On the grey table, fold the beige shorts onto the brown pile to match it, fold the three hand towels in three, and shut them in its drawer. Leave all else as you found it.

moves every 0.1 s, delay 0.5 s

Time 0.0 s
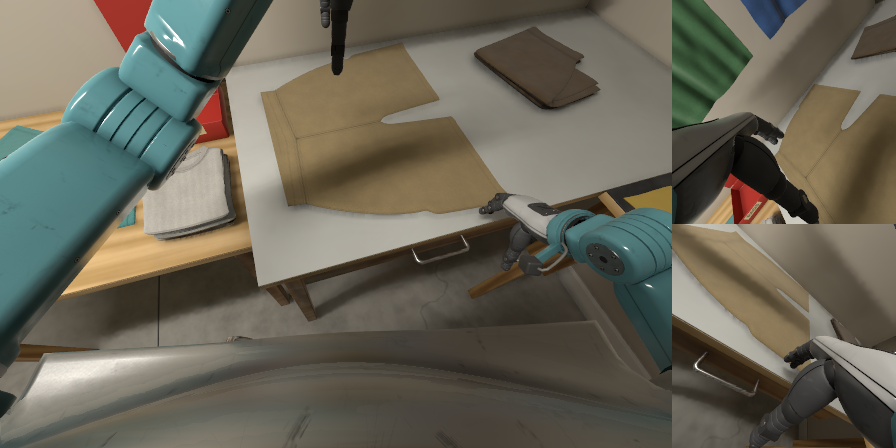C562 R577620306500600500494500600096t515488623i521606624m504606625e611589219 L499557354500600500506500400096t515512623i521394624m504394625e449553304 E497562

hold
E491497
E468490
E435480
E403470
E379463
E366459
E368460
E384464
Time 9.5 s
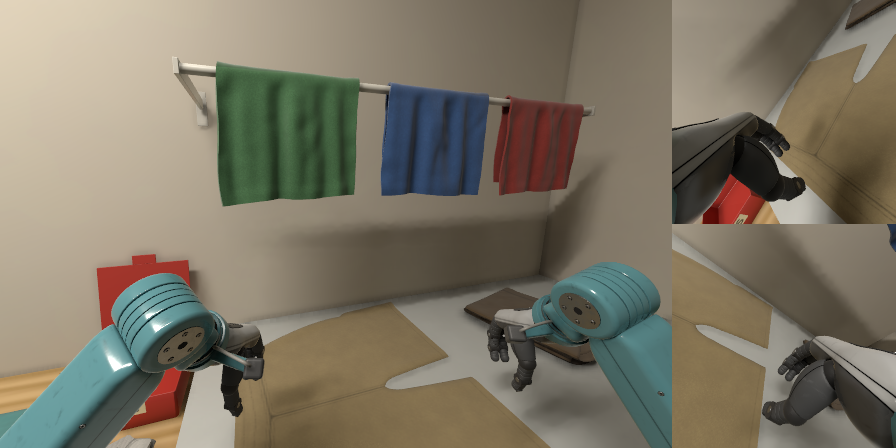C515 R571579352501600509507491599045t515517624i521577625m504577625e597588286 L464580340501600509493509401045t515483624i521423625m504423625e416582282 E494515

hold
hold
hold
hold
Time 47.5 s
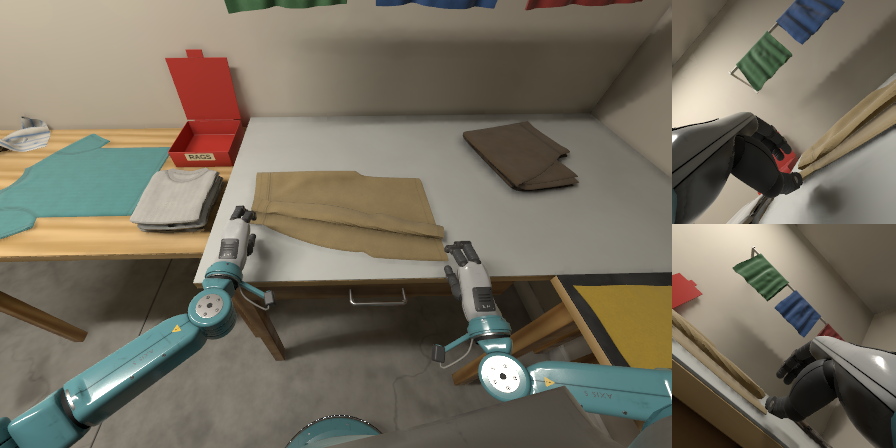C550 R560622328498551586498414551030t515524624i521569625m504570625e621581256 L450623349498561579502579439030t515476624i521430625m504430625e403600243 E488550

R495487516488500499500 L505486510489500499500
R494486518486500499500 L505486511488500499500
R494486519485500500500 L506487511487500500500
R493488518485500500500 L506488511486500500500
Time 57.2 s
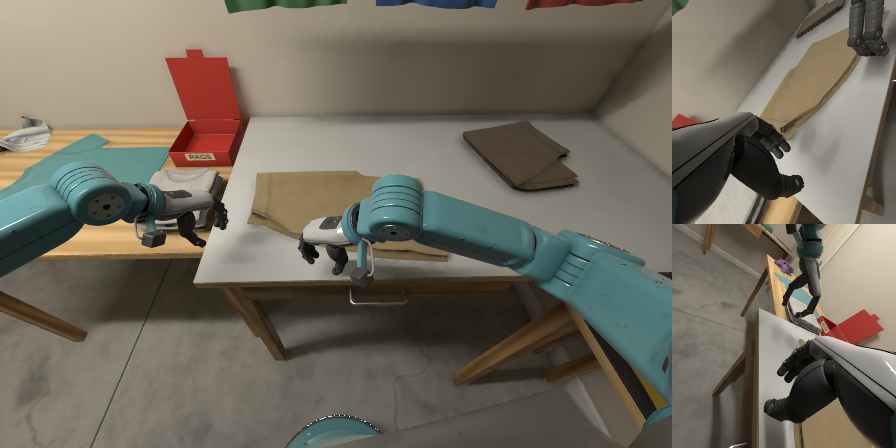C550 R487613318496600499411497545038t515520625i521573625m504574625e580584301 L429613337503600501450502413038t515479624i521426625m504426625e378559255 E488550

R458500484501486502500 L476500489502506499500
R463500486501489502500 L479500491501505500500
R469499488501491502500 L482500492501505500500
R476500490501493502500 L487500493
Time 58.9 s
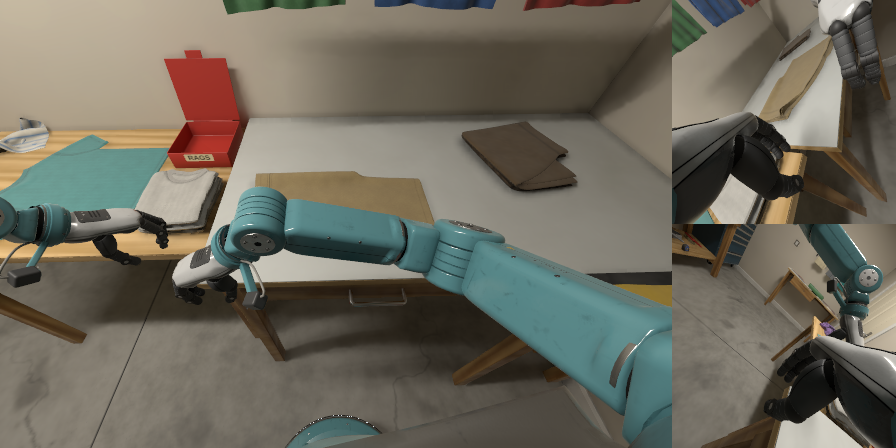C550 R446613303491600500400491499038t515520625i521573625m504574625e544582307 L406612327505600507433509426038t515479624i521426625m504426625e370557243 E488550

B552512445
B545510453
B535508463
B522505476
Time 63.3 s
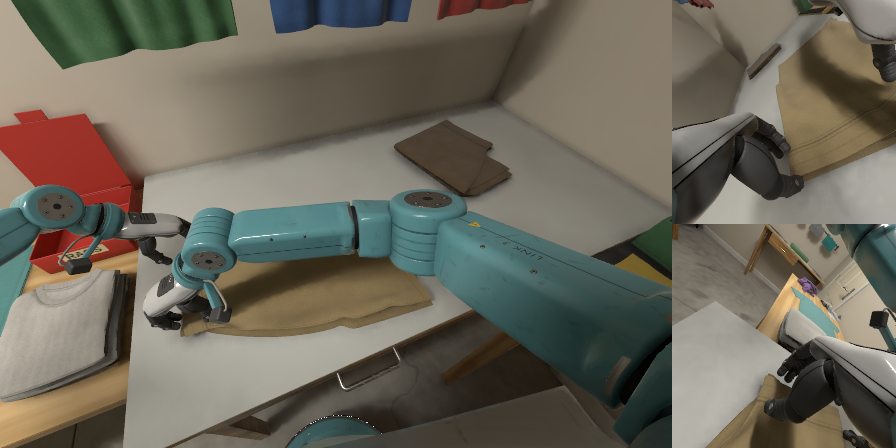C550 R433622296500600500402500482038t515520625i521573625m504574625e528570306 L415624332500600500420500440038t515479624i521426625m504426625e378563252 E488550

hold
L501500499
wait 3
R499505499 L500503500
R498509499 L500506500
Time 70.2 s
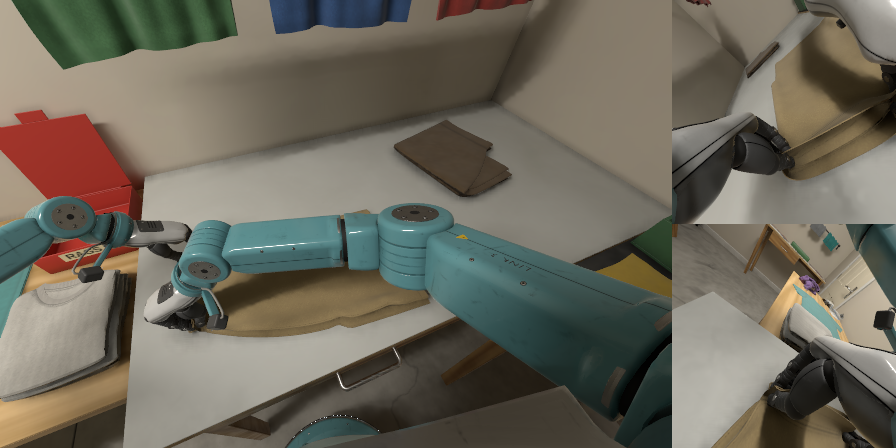C550 R431629296500600500402500482000t515529624i520542622m504547625e525573303 L416629332500600501420501439000t516451623i522437625m505445625e379566252 E488550

R502486502499500502500 L502485501
R502487501 L502488501
R502490500 L502490501
R501493500500500501500 L501493501
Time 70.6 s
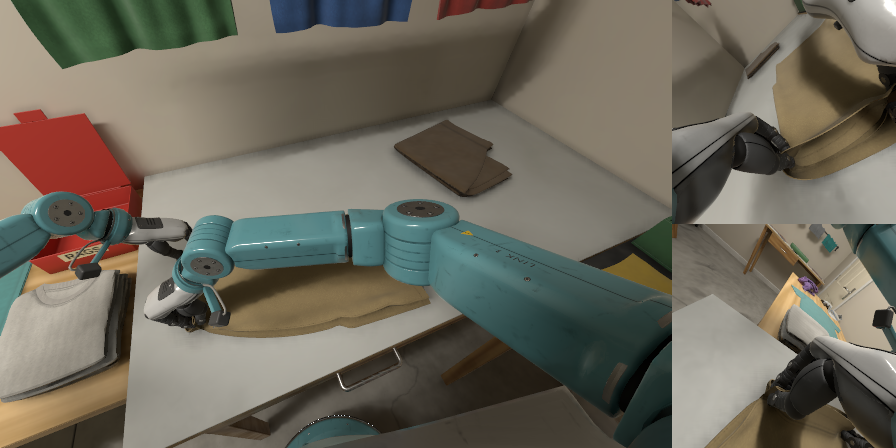C550 R432626297498600500402498482000t515529624i520542622m504547625e528572305 L417625332500600500420500440000t516451623i522437625m505446625e378564252 E488550

L500497500
hold
R500500500 L500500500
hold
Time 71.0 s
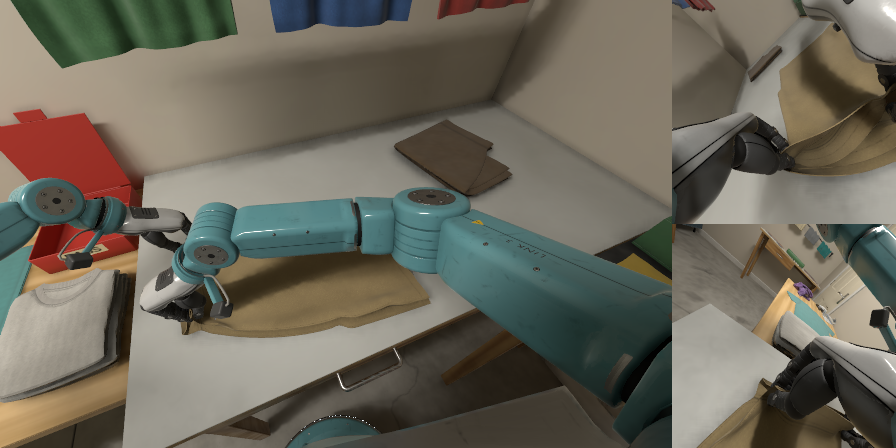C550 R433619297495600499402495482000t515529624i520542622m504547625e530569307 L418619333500600500420500440000t516451623i522437625m505446625e378562252 E488550

R500501500 L500501500
R499505500500501499500 L499505500
R498510499 L498510499
R497512498500500498500 L498512499
R497512499 L498512499
R497511499501500498500 L498511499e501501500
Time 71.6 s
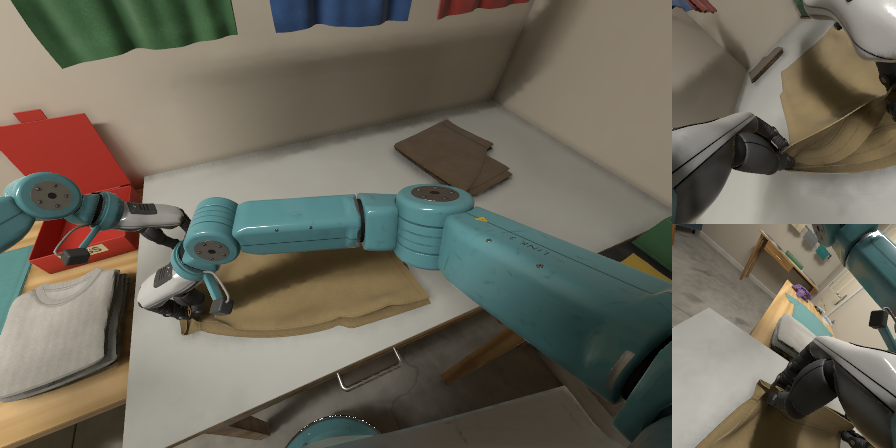C550 R433618297495600499402495482000t515529624i520542623m504547625e530569308 L418618333500600500420500440000t516451623i522437625m505446625e377561252 E488550

R497511499 L497511499e501501500
R497512499500500498500 L497511499e501503500
R497512499500500498500 L498512499
R498507499 L499507499
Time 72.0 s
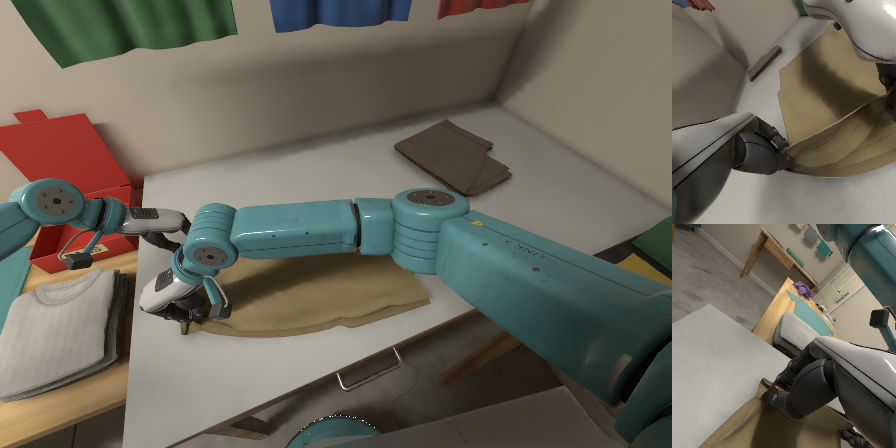C550 R432622297497600499402497482000t515529624i520542623m504547625e528570306 L417622332500600500420500440000t516451623i522437625m505446625e378563252 E488550

hold
hold
hold
R499500500t504534486i498484490 L499501500
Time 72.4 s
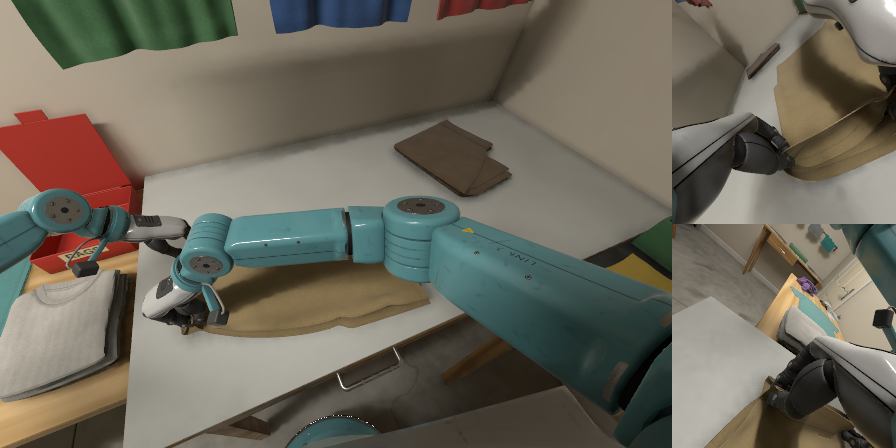C550 R431627297500600500402500482000t515529624i520542623m504547625e525572304 L416627332500600500420500440000t516451623i522437625m505446625e378565252 E488550

R497500499t503524492i499495497m501498497
R496500498t501504499i501519504m500513501
R496500498t500488501i501532503m500528500
R496500498t500483501i502528502m500526500
R496500498i501520499
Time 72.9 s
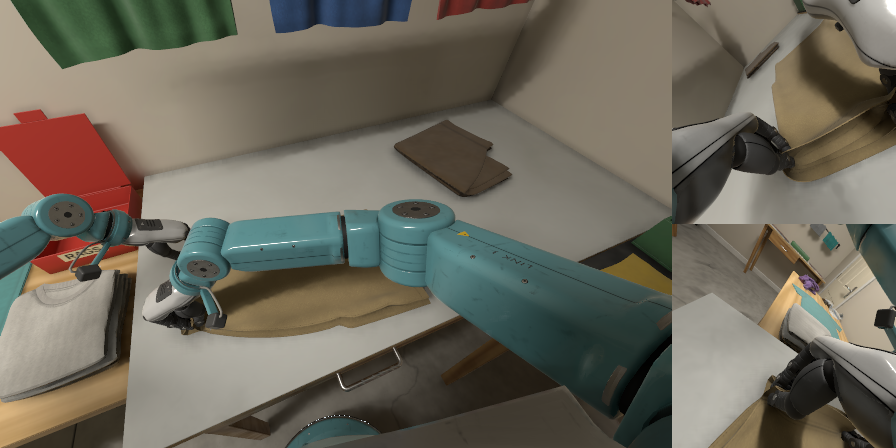C550 R430628296500600500402500482000t515529624i520542623m504547625e525572303 L416628332500600500420500440000t517451623i522437625m505446625e378565252 E488550

R496500499t500493500i500509499
R497500499t500499500i500503500
R497500499
R496500499
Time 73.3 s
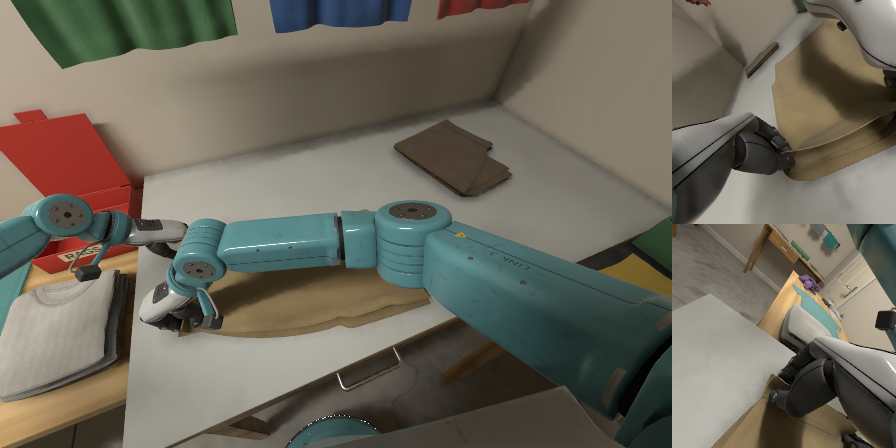C550 R429628296500600500402500482022t515527624i520564626m504565626e523572302 L416628332500600500420500440000t516451623i522437625m505446625e378565252 E488550

R496499498
R497499498
R498500499
hold
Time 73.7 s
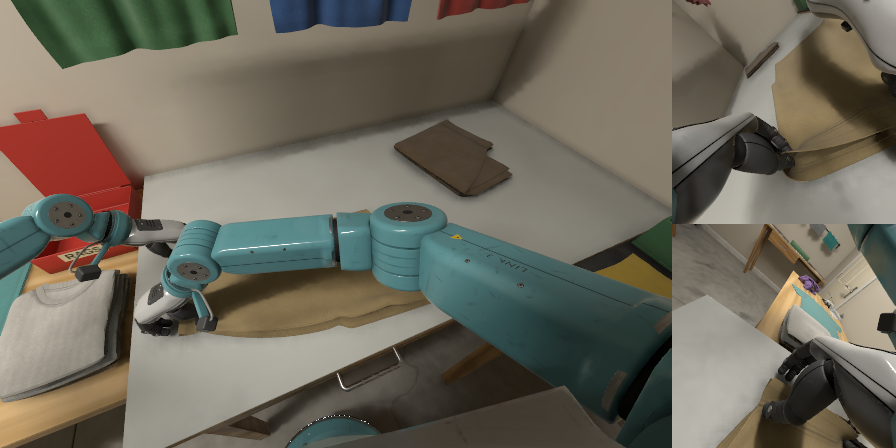C550 R428628295500600500402500483046t515516624i521577625m504577625e522572302 L416628332500600500420500440000t517451623i522437625m505446625e378565252 E488550

hold
hold
R499497500500503500500
R498494500500506500500
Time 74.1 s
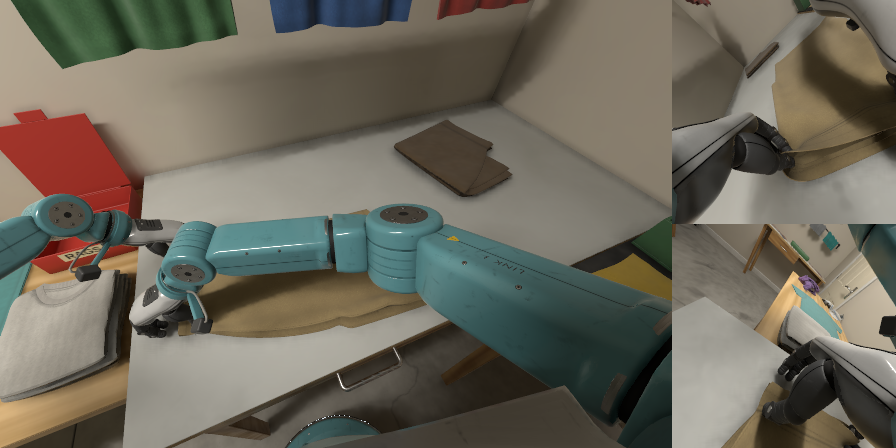C550 R426628294500600500402500483045t515516625i521577626m504577625e521572301 L416628332500600500420500440000t516451623i522437625m505446625e378565252 E488550

R498491500500509500500
R498489500500512500500
R498488500500515500500
R498489501500517500500
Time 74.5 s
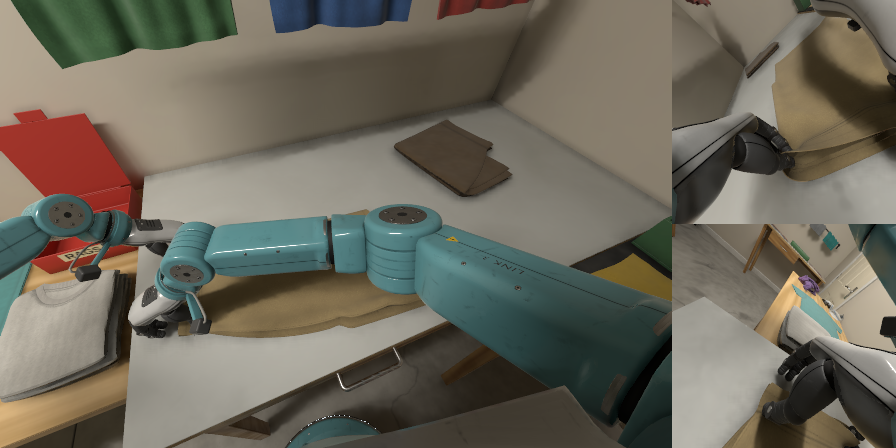C550 R426627294500600500401500484045t515516625i521577626m504577625e521571301 L416628332500600500420500440000t517451623i522437625m505446625e378565252 E488550

R499493501500517500500e499497501
R499497501500517500500e498499499
R500500501500518500500
R500500500500518500500
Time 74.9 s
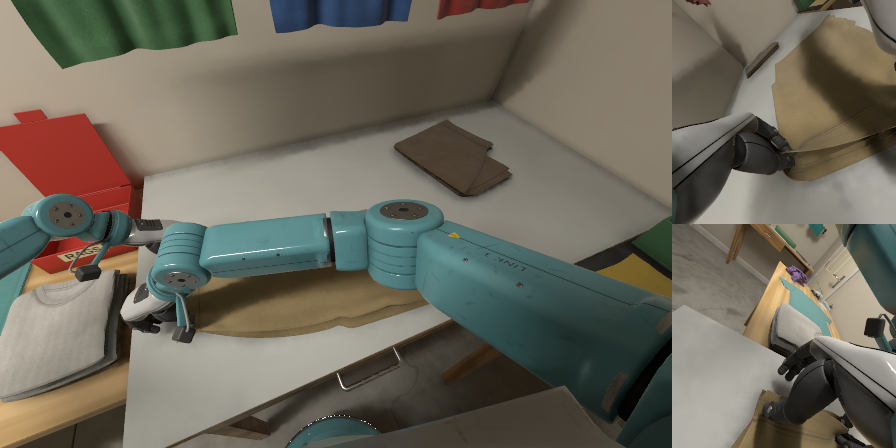C550 R425622294500600500400500505045t515516625i521577626m504577625e521570302 L416628332500600500420500440000t517451623i522437625m505446625e378565252 E488550

R500500501500518500500
R501500501500518500500
R502500501500518500500
R502500501501518500500
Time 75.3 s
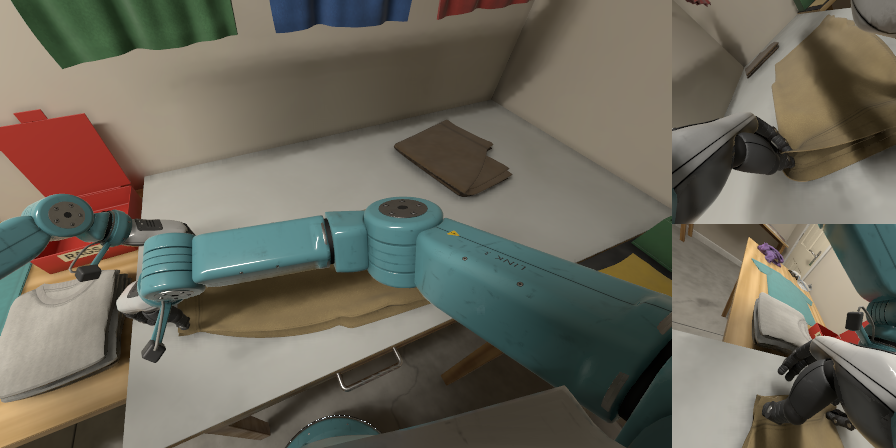C550 R425621295500600500404500527045t515516625i521577626m504577625e520570301 L416628332500600500420500440000t517451623i522437625m505446625e378565252 E488550

R502500502501518500500
R502501502500518500500e492500494
R503500503500518500500
R504500503500517499500
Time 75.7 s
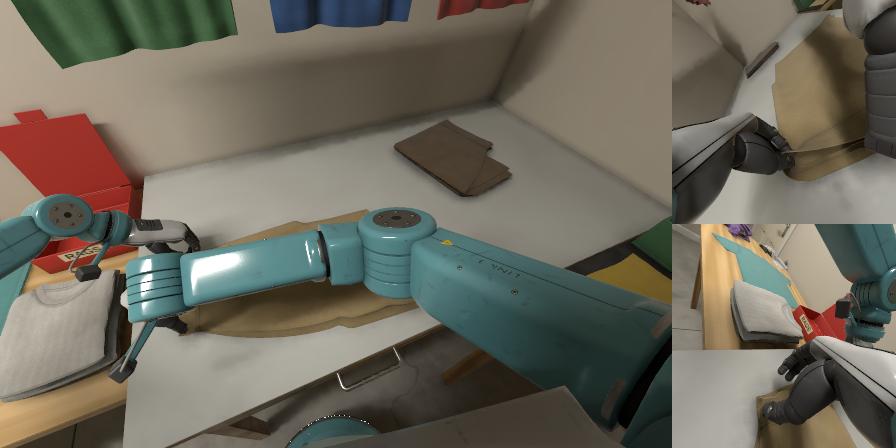C550 R425621295500600499415500552045t515516625i521577626m504577625e518572299 L416628332500600500420500440000t517451623i522437625m505446625e378565252 E488550

R504500502500516499500
R504500501500515500500
R504501502500513500500
R503500502501510500500
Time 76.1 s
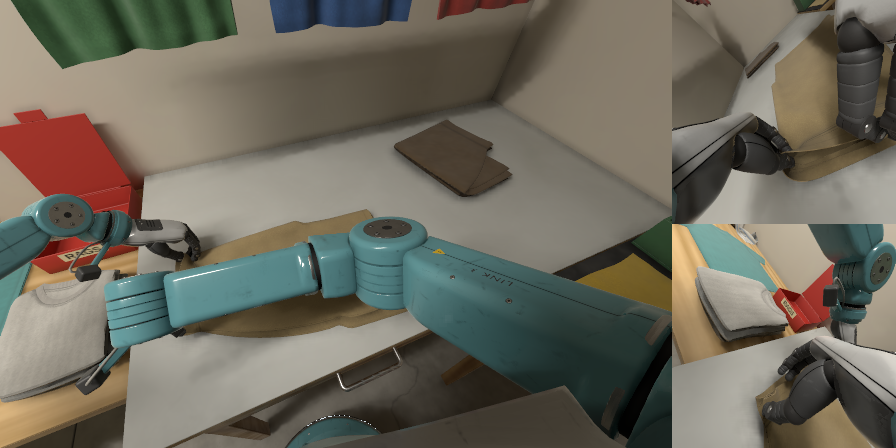C550 R426621296499600500432500573045t515516625i521577626m504577625e515573296 L416628332500600500420500440000t517451623i522437625m505446625e378565252 E488550

R502500501501508500500
R502500501500506499500
hold
hold
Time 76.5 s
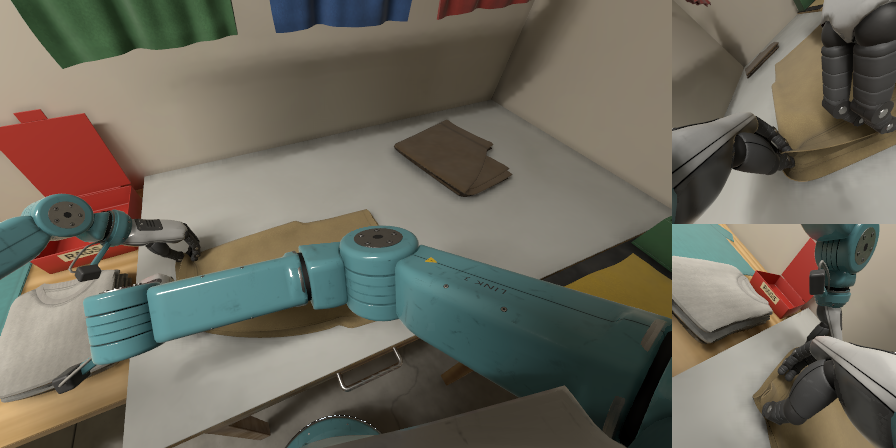C550 R428621297500600500450500587045t515516625i521577626m504577625e513574293 L416628332500600500420500440000t517451623i522437625m505446625e378565252 E488550

hold
R500505501
R500509503501500501500
R500511504
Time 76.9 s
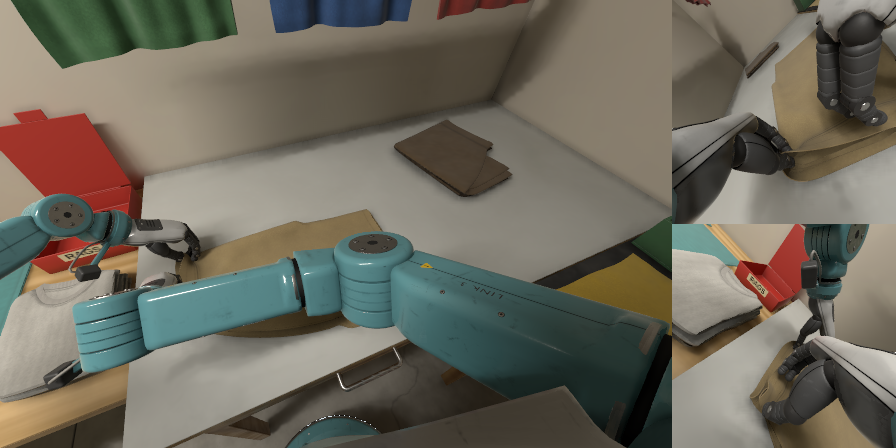C550 R429621298500600500458500591045t515516625i521577626m504577625e511574291 L416628332500600500420500440000t517451623i522437625m505446625e378565252 E488550

R500511504
R500511504
R500511504
R501511504501500500500
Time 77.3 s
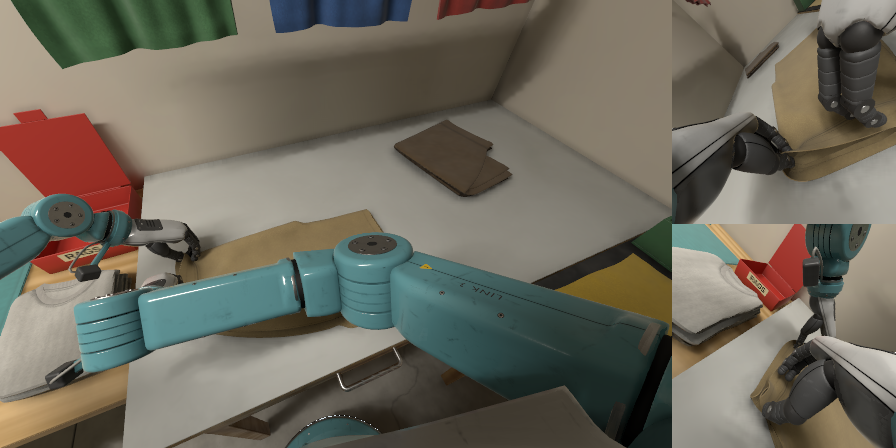C550 R429623298500600501458499591045t515516625i521577626m504577625e512575291 L416628332500600500420500440000t517451623i522437625m505446625e378565252 E488550

R501510504
hold
R501505502i500502500
Rm500502501 L500501501
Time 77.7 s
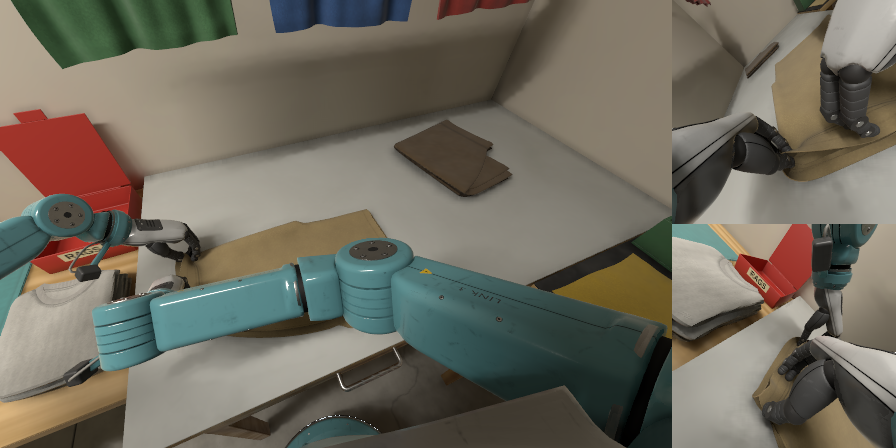C550 R429628300500600501458499591045t515516625i521576626m504577625e512577290 L416628332500600500420500440000t517451623i522437625m505446625e378565252 E488550

Rm500503501
Ri500503500
hold
Rt500504499i500499500m500500501
Rt500506500i500496501m500497501
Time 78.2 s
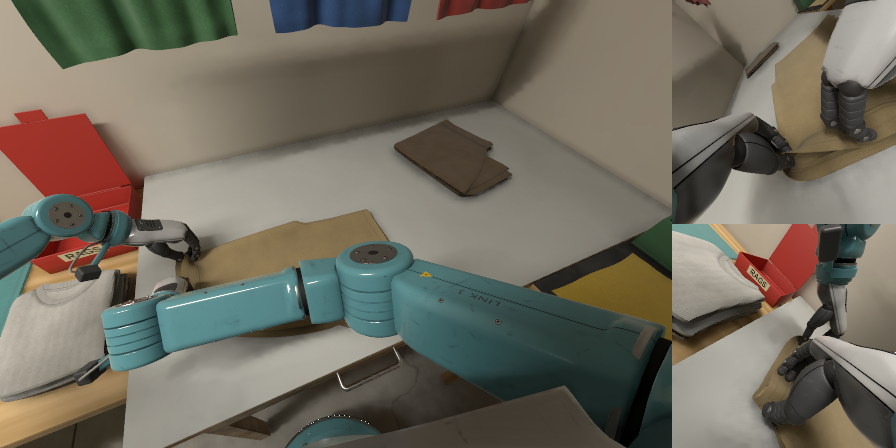C550 R428629301499600502457497590044t515516625i521575625m504575624e512577290 L416628332500600500420500440000t517451623i522437625m505446625e378565252 E488550

hold
R501505501i500496500m500496501
Rt500505500i500494500m500496501
Rt500505500i500494500m500496501
Rt500506500i500494500m500495500
Rt500506500i500493500m500495500
Rt500506500i500492500m500495500
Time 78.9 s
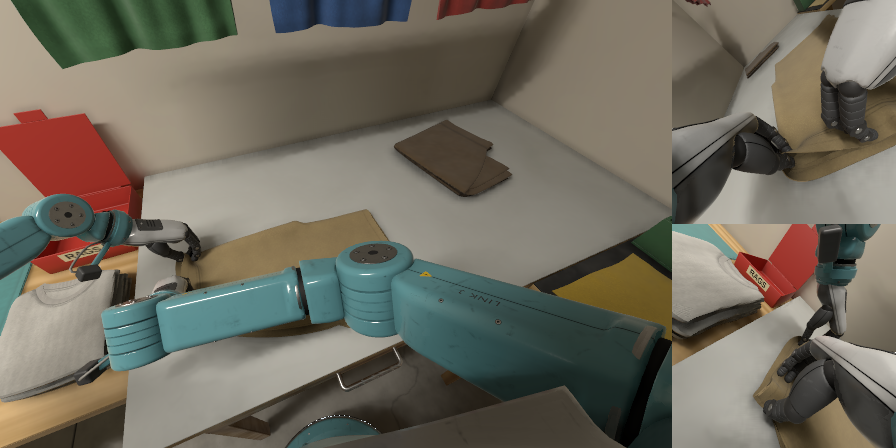C550 R428629301499600503457497590038t515520625i521573626m504573625e512577290 L416628332500600500420500440000t517451623i522437625m505446625e378565252 E488550

Rt500507499i500495499m500495500
Rt500507499i500498499m500495500
Rm500495500
Rt501505500m500499500
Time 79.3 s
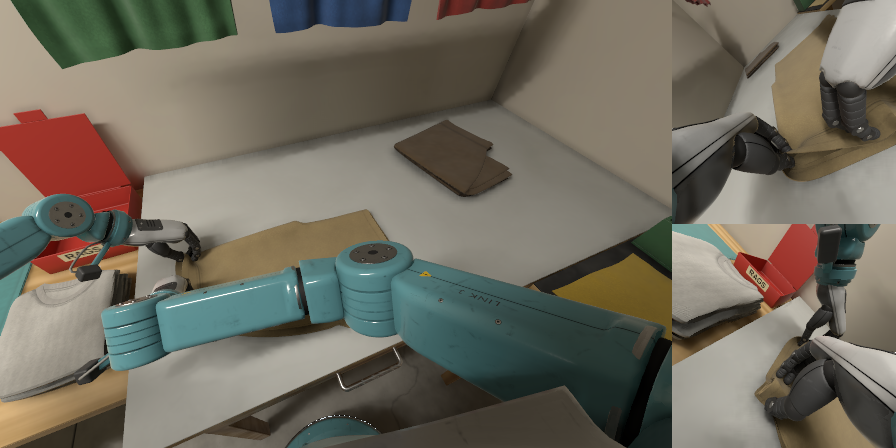C550 R428629301499600503457497590029t515524625i521569626m504569625e512577290 L416628332500600500420500440000t517451623i522437625m505446625e378565252 E488550

hold
Rt501505500
Rt501506500
hold
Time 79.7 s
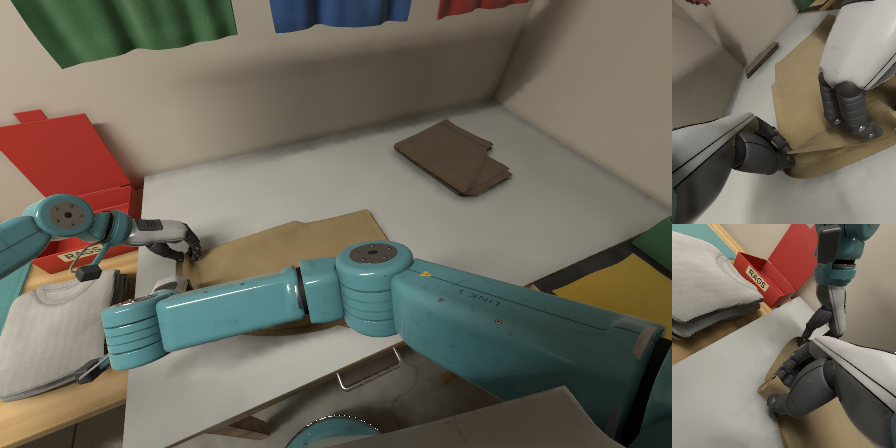C550 R428629301499600503458497590021t514530624i521566626m504565625e512577290 L416628332500600500420500440000t517451623i522437625m505446625e378565252 E488550

Rt500506500
Rt500507499m500499500
Rt500507499
Rt501508499
Rm500499500
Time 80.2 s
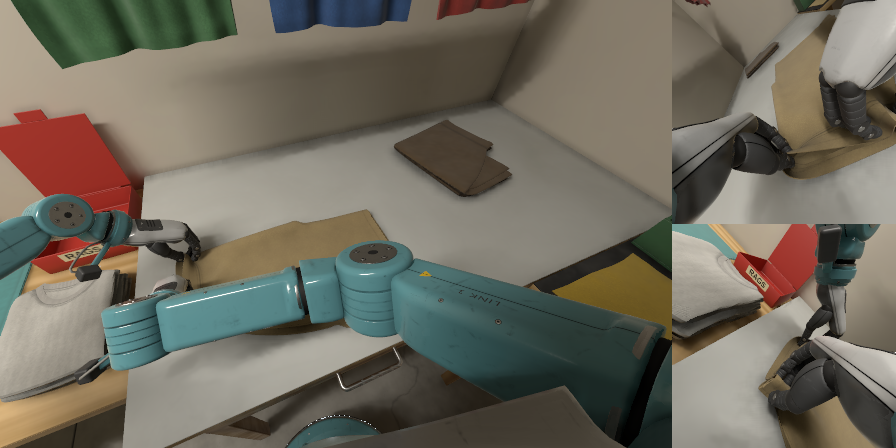C550 R428629301499600503457497590018t515534625i521567626m504566625e512577290 L416628332500600500420500440000t517451623i522437625m505446625e378565252 E488550

Rt501506500
Rt502514495i500490498m500495499
Rt504526488i499482494m500491497
Rt505534480i499475490m500487495
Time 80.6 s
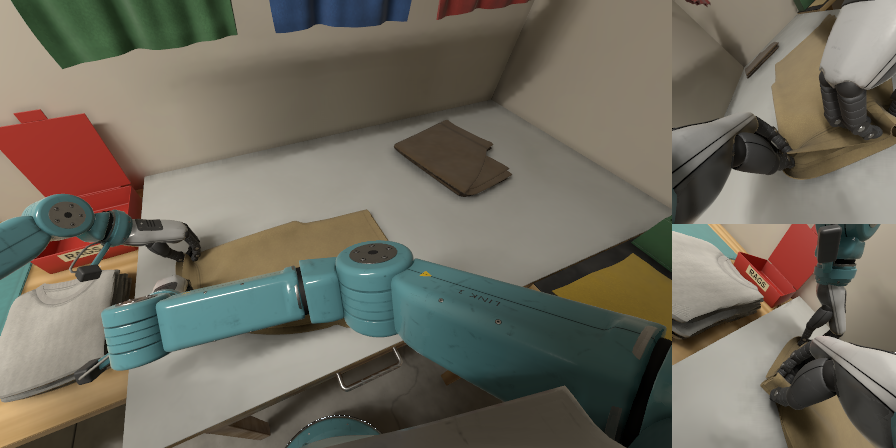C550 R428629301499600503458497590014t514538625i521567626m504566625e512577290 L416628332500600500420500440000t517451623i522437625m505446625e378565252 E488550

Rt505532482i499476491
hold
Ri499478492
hold
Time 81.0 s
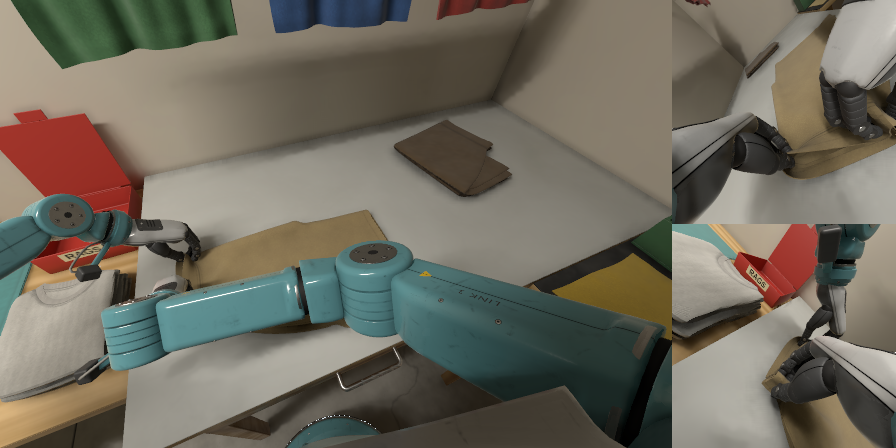C550 R428629301499600503458497590008t515543624i521566626m504566625e512577290 L416628332500600500420500440000t517451623i522437625m505446625e378565252 E488550

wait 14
R503500499 L501496501
R504495499e503496506 L502492501
R504490500 L502489502
R503488500 L502489502
R503487499 L502489501
R503487499 L502489501
R503487500 L502489502
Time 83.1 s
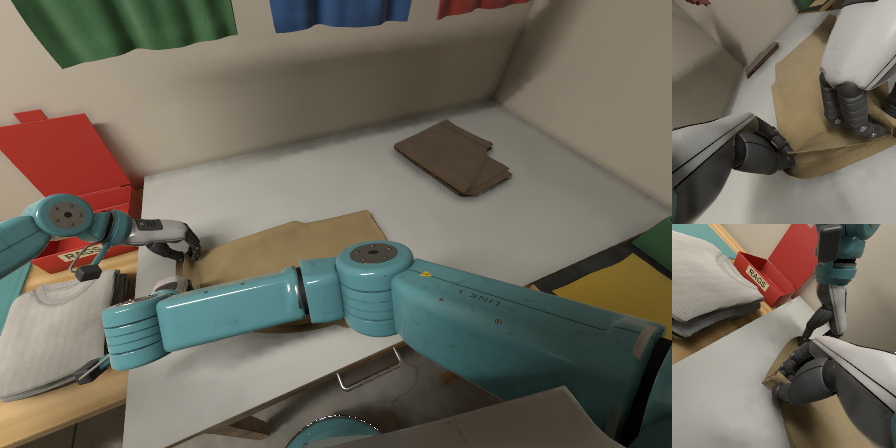C550 R429628301499600502458498591006t515544624i522564625m504565624e513576291 L416627332500600500420500440000t517451623i522437625m505446625e378564252 E488550

R503489500 L502490502
R502493500 L502494501
hold
hold
